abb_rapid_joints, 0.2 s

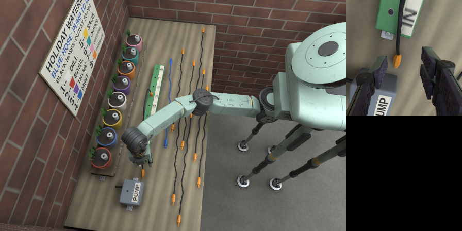R joints -7 109 -81 45 -80 109 129, 775 341 92, -2 4 -100, -96 -28 1, 46. Torso joints 489. Base. Camera 601 621 1131, 6 -45 -89, -99 -13 0
MoveAbsJ [-7.0,109.2,-81.0,44.9,-79.6,108.5,129.2], vmax, fine, tool0;
g_MoveTo 45.8;
Set_torso [489.5];
Set_base [0.0,0.0,0.0];

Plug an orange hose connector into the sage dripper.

MoveAbsJ [-7.1,107.5,-79.7,44.5,-78.9,104.2,135.2], vmax, fine, tool0;
Set_base [0.0,-0.2,0.0];
